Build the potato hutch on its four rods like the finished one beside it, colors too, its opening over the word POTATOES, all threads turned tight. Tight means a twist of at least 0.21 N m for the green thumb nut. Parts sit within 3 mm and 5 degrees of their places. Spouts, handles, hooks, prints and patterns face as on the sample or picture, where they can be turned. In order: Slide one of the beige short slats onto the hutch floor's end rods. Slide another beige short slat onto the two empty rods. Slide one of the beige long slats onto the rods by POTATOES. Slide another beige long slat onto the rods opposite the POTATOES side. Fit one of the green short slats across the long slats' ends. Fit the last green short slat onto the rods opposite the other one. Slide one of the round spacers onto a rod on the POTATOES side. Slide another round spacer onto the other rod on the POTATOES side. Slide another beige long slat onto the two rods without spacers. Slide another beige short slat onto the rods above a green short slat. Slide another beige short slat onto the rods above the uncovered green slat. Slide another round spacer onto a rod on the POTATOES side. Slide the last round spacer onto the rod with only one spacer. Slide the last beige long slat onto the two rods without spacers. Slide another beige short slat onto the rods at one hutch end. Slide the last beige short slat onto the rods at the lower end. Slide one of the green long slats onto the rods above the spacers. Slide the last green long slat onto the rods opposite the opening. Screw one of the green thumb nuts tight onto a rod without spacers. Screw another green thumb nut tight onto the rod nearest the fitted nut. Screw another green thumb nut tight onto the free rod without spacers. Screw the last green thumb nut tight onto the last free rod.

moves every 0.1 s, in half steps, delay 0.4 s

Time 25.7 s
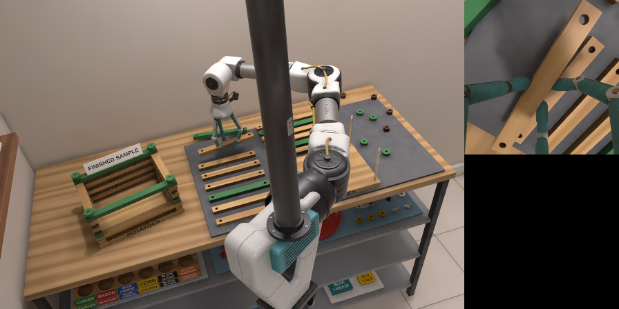C542 R469765564500600500540500408029t500477700i517511699m484510700e552687530

R586420425499434497500
R588422425498432499500
R588424425498432499500
R589436423498432499500
R591458422499432497500
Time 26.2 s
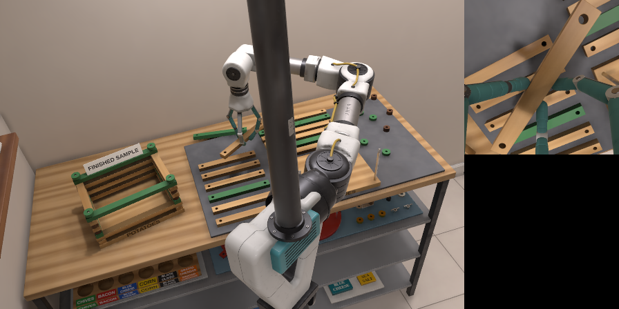C542 R487749549500600501577501437029t500477700i517511699m484510700e573685524

R592480420499432497500
R591492422499430497500
R580502429498438499500e578528436
R565512442498450499500
R541516462498466499500
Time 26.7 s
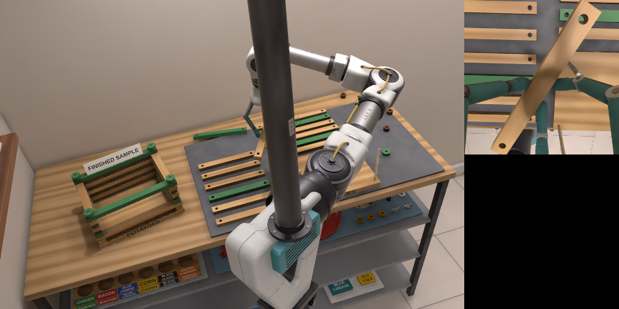C542 R506735533499600500598501481029t500477700i517511699m484510700e590685514

R521512478
R508504490
hold
hold
hold
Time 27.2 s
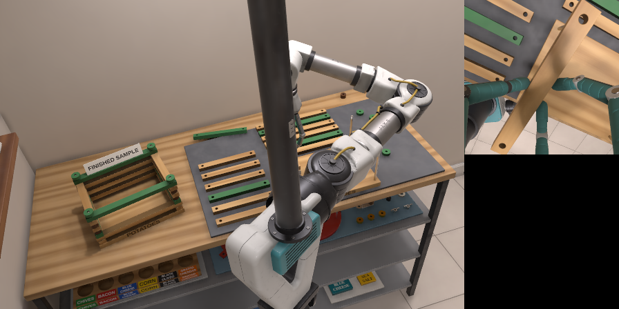C542 R522736520500600500597500522029t500477700i517511699m484510700e604690502

R498504499500498500500
R497512501
R498516499
R500518500500498500500
R501522498
R501524498
